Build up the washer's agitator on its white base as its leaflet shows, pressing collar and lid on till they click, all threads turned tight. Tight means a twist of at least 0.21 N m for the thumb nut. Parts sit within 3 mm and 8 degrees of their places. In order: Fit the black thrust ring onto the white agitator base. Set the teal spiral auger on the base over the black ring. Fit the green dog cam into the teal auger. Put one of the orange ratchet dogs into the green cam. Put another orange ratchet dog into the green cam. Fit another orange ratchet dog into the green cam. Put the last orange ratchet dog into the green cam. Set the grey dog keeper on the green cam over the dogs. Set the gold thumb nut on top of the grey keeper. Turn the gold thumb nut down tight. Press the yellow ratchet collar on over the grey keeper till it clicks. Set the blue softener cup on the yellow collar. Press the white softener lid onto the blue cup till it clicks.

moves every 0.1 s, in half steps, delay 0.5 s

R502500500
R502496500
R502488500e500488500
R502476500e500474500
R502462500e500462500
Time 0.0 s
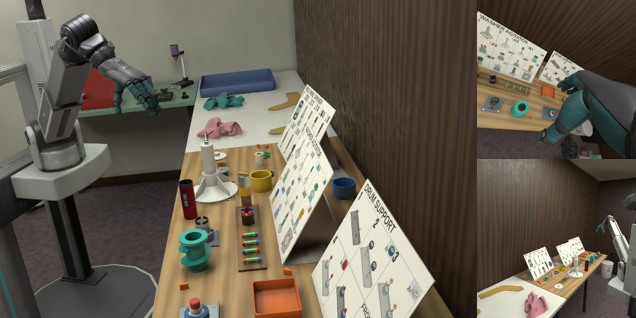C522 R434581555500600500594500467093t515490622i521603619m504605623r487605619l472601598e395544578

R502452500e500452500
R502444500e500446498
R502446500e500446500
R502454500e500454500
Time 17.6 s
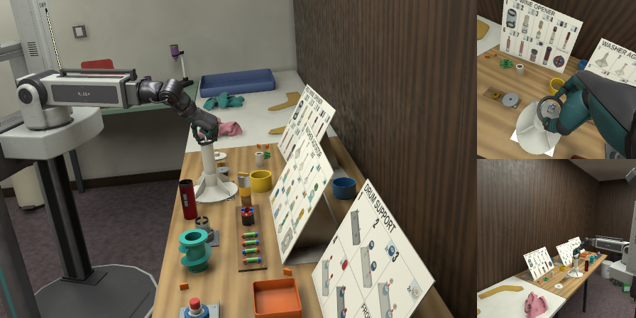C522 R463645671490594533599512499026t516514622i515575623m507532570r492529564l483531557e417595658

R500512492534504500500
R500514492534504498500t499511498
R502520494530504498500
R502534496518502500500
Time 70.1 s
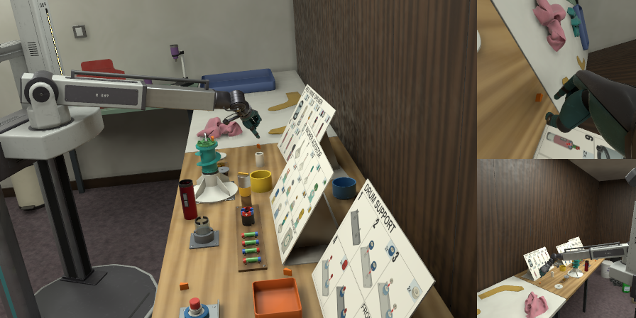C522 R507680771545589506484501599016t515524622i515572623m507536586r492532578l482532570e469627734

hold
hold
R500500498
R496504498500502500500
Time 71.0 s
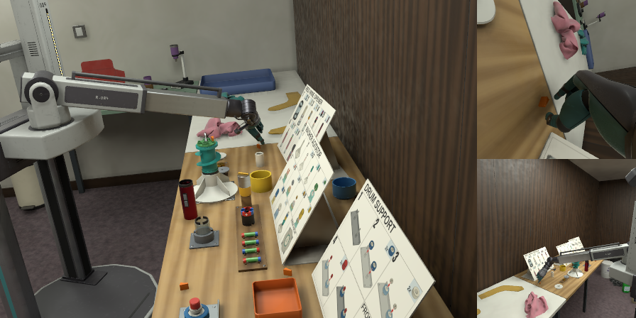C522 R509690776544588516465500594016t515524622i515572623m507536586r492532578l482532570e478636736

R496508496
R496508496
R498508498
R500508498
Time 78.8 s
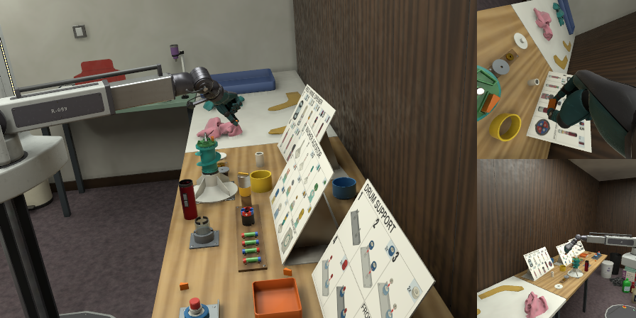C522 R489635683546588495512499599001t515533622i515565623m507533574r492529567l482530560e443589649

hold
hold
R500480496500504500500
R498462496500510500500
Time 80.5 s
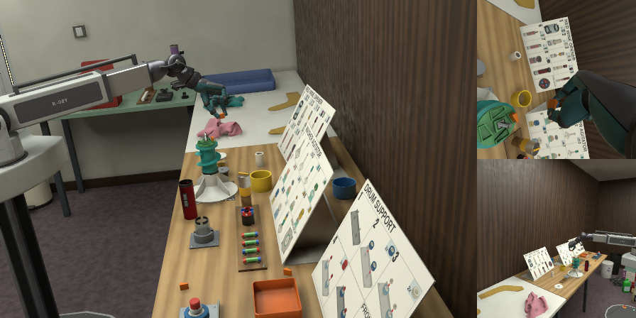C522 R475624674524589460587500550001t515533622i515565623m507533574r492529567l482530560e421580663

R496542496
R500522498
hold
hold
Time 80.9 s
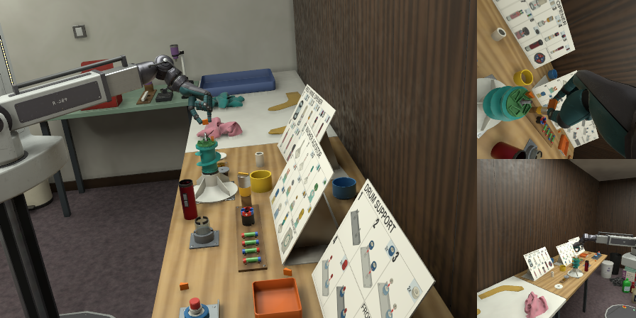C522 R462628667507589454599498512001t515533622i515565623m507533574r492529567l482530560e412582668

hold
hold
hold
R502502496
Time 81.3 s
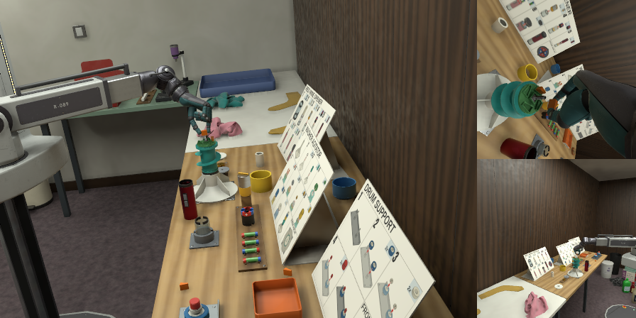C522 R461636666505588453600499509001t515533622i515565623m507533574r492529567l482530560e411589669

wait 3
R500502498
R500504498
R502508496
R502510496500502498500
R502510496
R500508498
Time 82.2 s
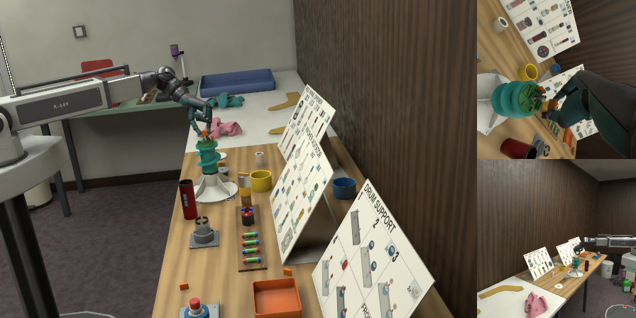C522 R461636666505588453600499509001t515533622i515565623m507533574r492529567l482530560e411590669

R502508498
R502508498500500498500
R502510496
R500510496
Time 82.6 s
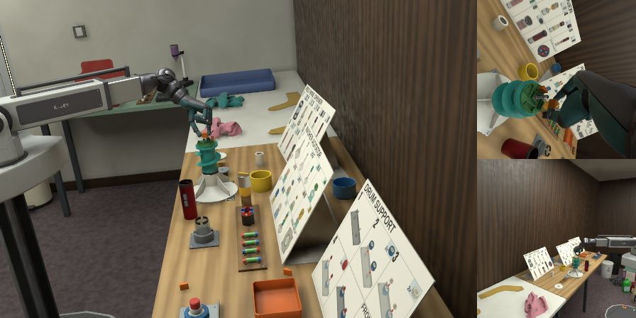C522 R461638666505588453600499508001t515533622i515565623m507533574r492529567l482530560e411591669

R500510496
R500510498
R502508498
R502506498
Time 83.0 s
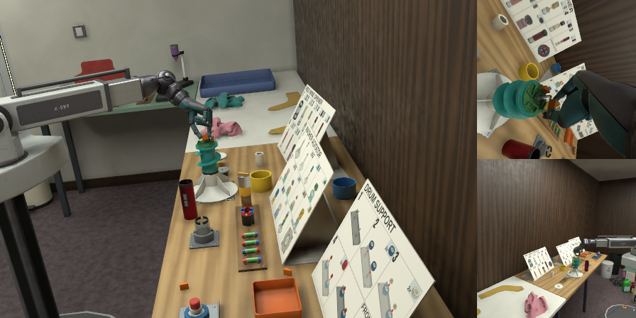C522 R461640666506588453600498508001t515533622i515565623m507533574r492529567l482530560e411593669

R502506498
R502506498
R500506496
R500508496
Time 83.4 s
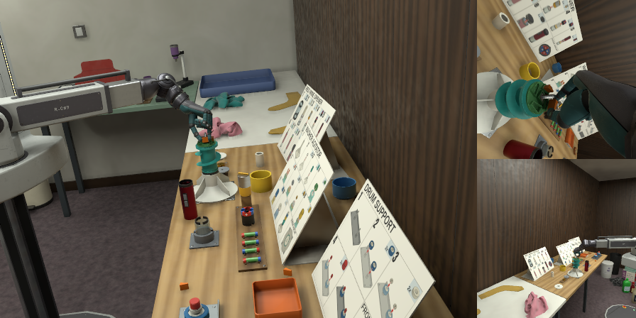C522 R461642666506588453600498508001t515533622i515565623m507533574r492529567l482530560e410595669

R502508498
R502508498
hold
hold
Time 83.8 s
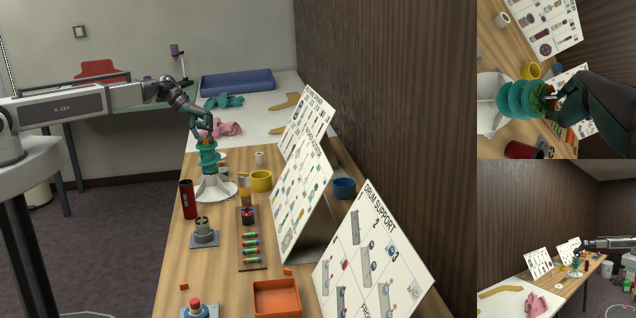C522 R461643666506588453600498508001t515533622i515565623m507533574r492529567l482530560e411596669

R502500498
hold
hold
hold
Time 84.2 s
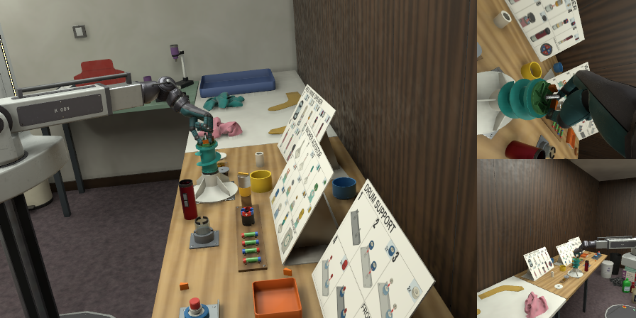C522 R461645666506588453600497508001t514533622i515565623m507533574r492529567l482530560e410597669

hold
hold
Rt501503499i500497499r500500499
Rt500501500i500499500r500500499l501500500
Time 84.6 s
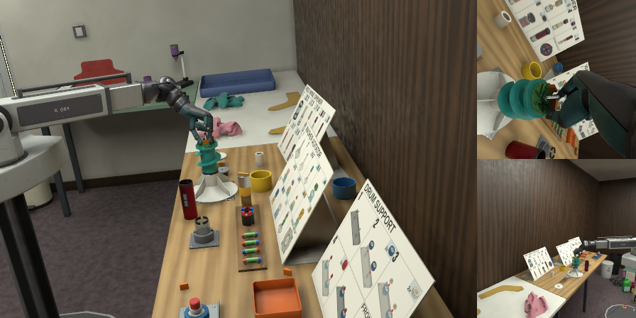C522 R461645666506588453600498508001t514533622i515565623m507533574r492529567l482530560e411597669

Rt500499500i500501500r499500500l499500500
Rr499500500l500500501
Rt500499500i500501500r500500499l500500501
Rt501498500r501500500l501500500
Rt501495500i500504500
Rt501493500m500501503r500500503l501501502
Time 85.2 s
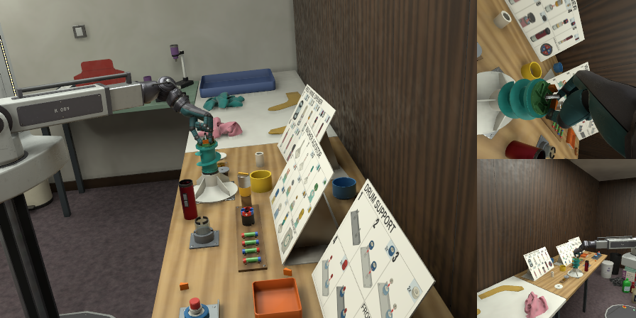C522 R461645666506588453600498508002t514532622i515566623m507533574r492529567l482530559e411597669

Rl501500505
Rt500498500i499500500m500500507r500500503l500501508
Ri500499500m500500507r500501503
Rm500501506r500501503l500501505
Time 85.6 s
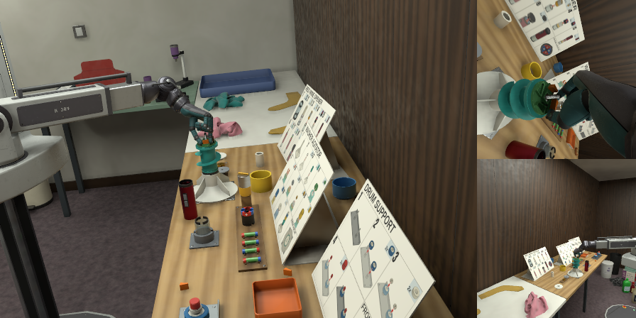C522 R461645666506588453600498508004t514531622i515567623m507533574r492529567l482530560e411597669

R500490496r499501503l500501505
R500472496m500501503r499501503l500501502
R502460486502500500500t500498500i500502500m499502503r499501503l500501502
R504462464r500501502l501501502
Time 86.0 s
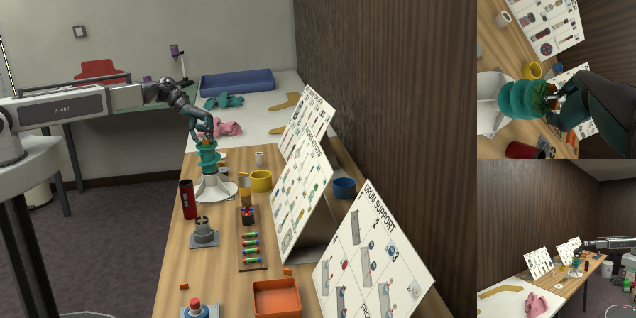C522 R461645666506588453600498508012t515525622i515570623m507533579r492529571l482531565e410597669

R505480434504502500500m500502502
R507510402508504502500
R507532384510504502500
R506540376508504500500
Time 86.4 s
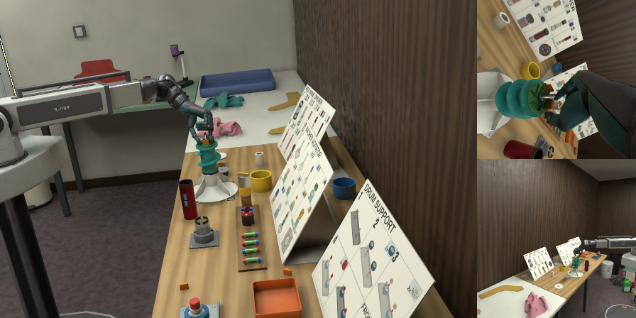C522 R461641665506588453600497508012t515525622i515569623m507534585r491531576l481532569e410595669

R504540380508504500500
R504540378508504500500
R504540378508504500500
R502540380508504500500
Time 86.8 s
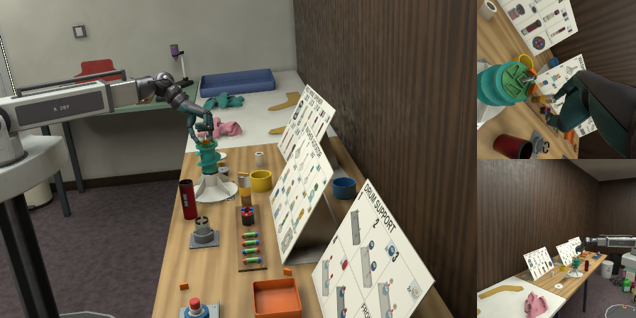C522 R462640650504590457600498506016t515523622i515571623m506536587r491532578l482532571e410592657

R498540378508504502500
R494540378508502502500
R492540378508502500500
R490540378508504500500
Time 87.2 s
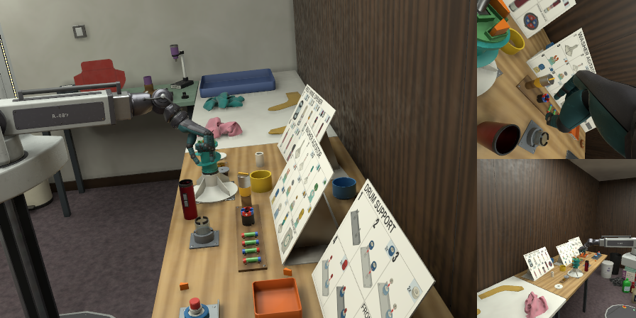C522 R463648625503593462600498503016t515523622i515571623m506537587r491532578l482532571e410598634

R486540378508504500500
R482540380508504500500
R480540380508504500500
R478540380508504500500
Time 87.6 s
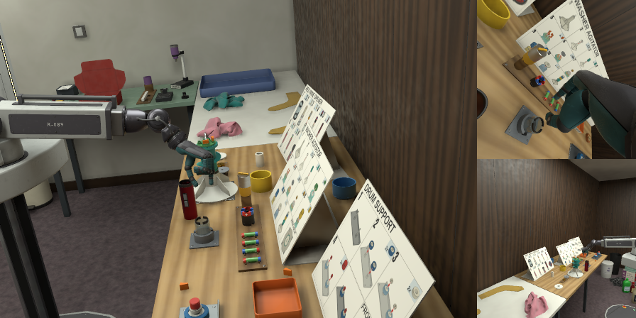C522 R462657600501595469600499501016t515523622i515571623m506537587r491532578l482532571e410604612

R474540380508504500500
R472540380508504502500
R472540382508504502500
R472540382508506500500
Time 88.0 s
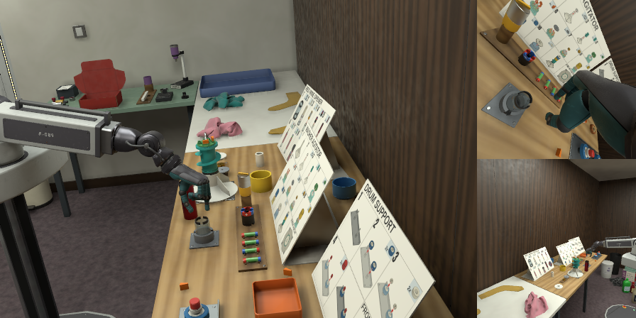C522 R459666575501597475600499499016t515523622i515571623m506537587r491532578l482532571e408610590

R475542388508504500500
R477546398506504500500
R483548422504504502500
R489546458
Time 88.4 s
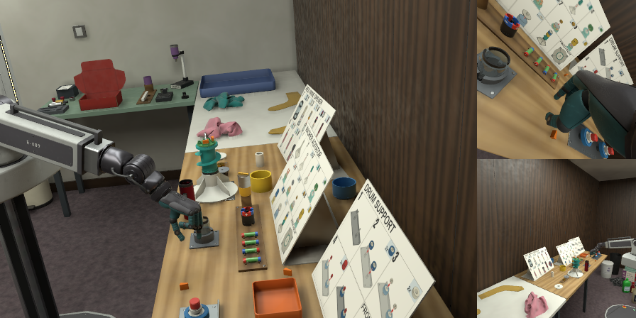C522 R454674550500598482600500496016t515523622i515571623m506537587r491532578l482532571e404617568

R498534484
R500516498
R500504500
hold
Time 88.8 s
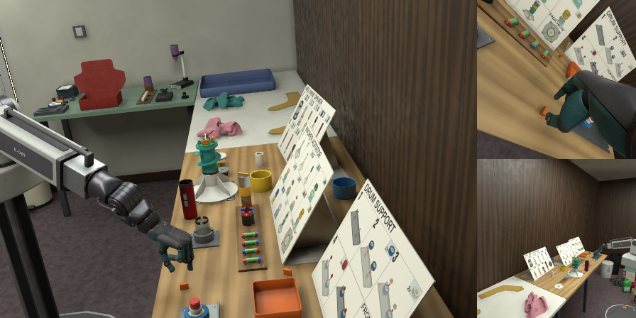C522 R448684528500599488600500493016t515523622i515571623m506537587r491532578l482532571e401624547

hold
hold
hold
R502500502
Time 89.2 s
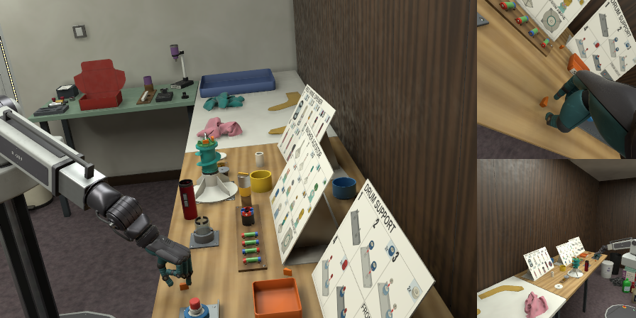C522 R447690525499599488600500492016t515523622i515571623m506537587r491532578l482532571e401630542

hold
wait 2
R502502500
R506504502
R508508504
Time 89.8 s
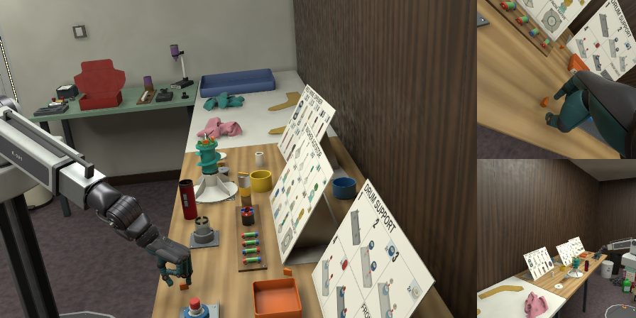C522 R448690525499599488600500492016t515523622i515571623m506537587r491532578l482532571e401630542

R508508504
R508508504
R506508504
R504510506
R502510506
R500510506
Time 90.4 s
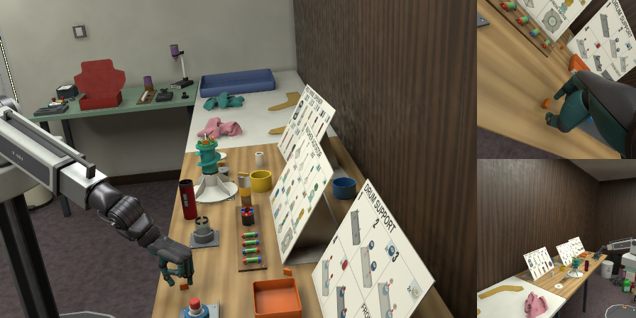C522 R448690526499599488600500492016t515523622i515571623m506537587r491532578l482532571e402631543

R500510506
R502510504
R502508502
R500508500
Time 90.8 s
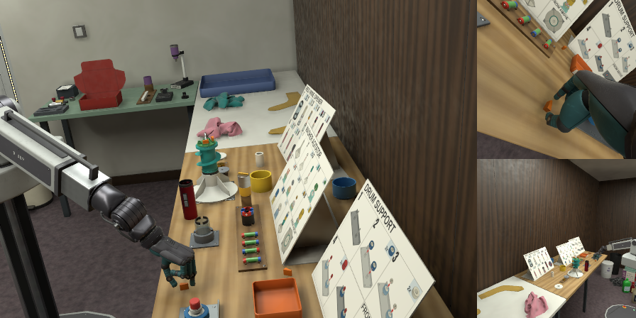C522 R450692527499599488600500492016t515523622i515571623m506537587r491532578l482532571e403632544

R500508498
R502500498
hold
hold
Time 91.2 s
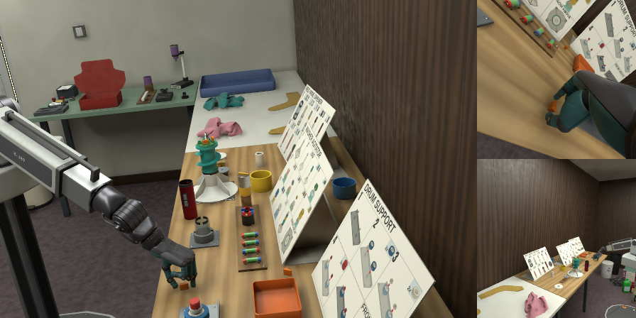C522 R450694528499599488600500492016t515523622i515571623m506537587r491532578l482532571e403634545

hold
R500500500
hold
hold
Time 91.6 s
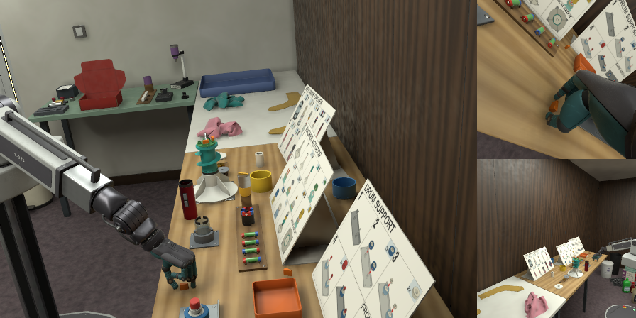C522 R450695528498599488600501492016t515524622i515571623m506537587r491532578l482532571e403635545

R500498498
R500496498
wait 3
R502500498500500498500
Rt500502500i500495499
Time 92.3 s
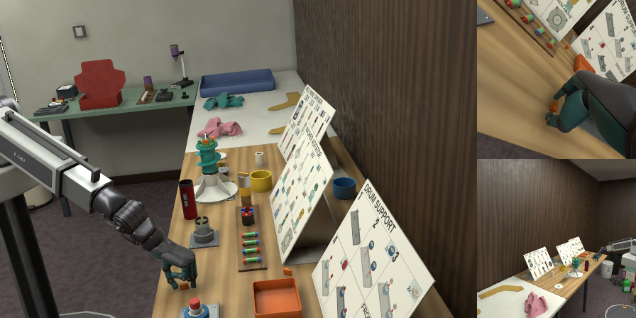C522 R450695528499599488600500492016t515523622i515571623m506537587r491532578l482532571e403634545

Rt500505500i500492499
Rt500505500i500494499
Rt500505500i500499500
Rt500504500
Rt500504500i500501500
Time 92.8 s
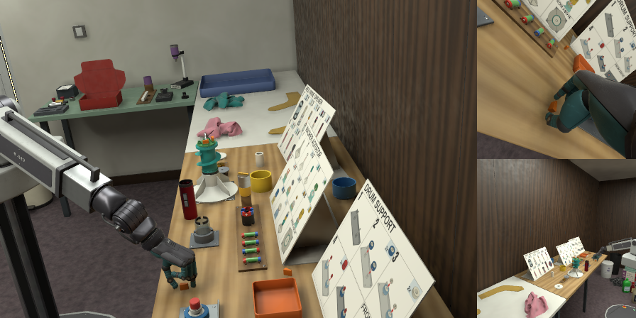C522 R450694528499599488600500492016t515523622i515571623m506537587r491532578l482532571e403634545

Rt500504500i500499500
Rt500505500
Rt500501499i500502500
Rt501505498i501497499m500499497r500499497l501500498
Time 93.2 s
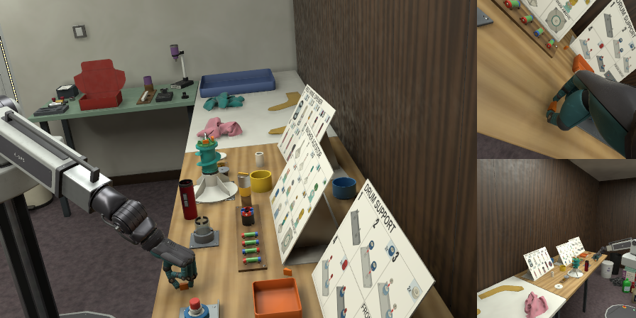C522 R450694528500599488600499492007t515528622i515564622m506537587r491532578l482532571e403634545

Rt501505498i501495499m500498496r500499496l501499496
Rm500498496r500499496l502499496
Rm500498496r500499496l502499496
Rm500498496r500499496l501499496
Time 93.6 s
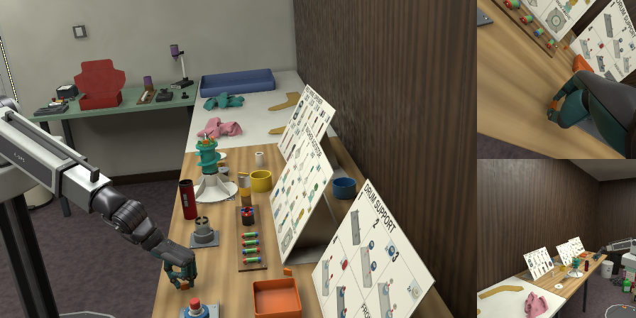C522 R450694528500599488600499492005t515532622i515566623m506537587r491532578l482532571e403634545

Rm500498496r500499496
R500496498m500499496r500499496l501500497
R500476500m500499496r500499496
R502452504502498500500
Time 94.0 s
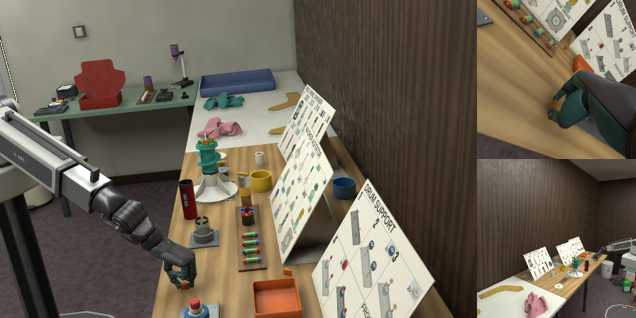C522 R450694528500599488600499492002t515533621i516566622m507535583r492531575l483531567e403634545

R506440532502488500500m500500497r500500497l500501499
R513438562500478500500
R517444592500468500500
R519450608500462500500m500500499r500500497l501500500
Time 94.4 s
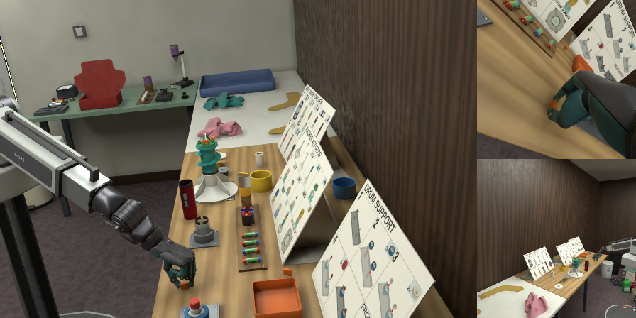C522 R450693528500599488600499492002t515533621i516566622m507533578r492529570l483530562e403634545

R521456614500460500500
R521458616502458500500
R521458616502458500500
R521456616502458500500
